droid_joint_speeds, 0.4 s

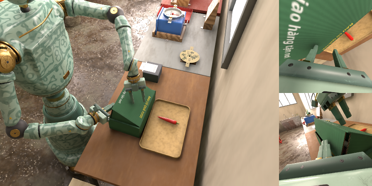R joints 15 31 -39 92 -74 37 -98, 447 -55 135, 40 90 -17, 91 -41 0, 0. L joints 95 10 -121 72 102 -40 6, 579 -1 168, 31 -33 -89, 91 38 18, 50. Torso joints 403. Base. Camera 812 -713 1113, -20 62 -76, 95 31 1

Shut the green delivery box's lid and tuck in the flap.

[-0.05, -0.05, 0.02, -0.08, 0.04, 0.05, -0.15, 1.00, -0.02, 0.00, -0.04, 0.05, -0.11, 0.05, 0.09, 0.54, 0.000, 0.000, 0.000, 0.000]
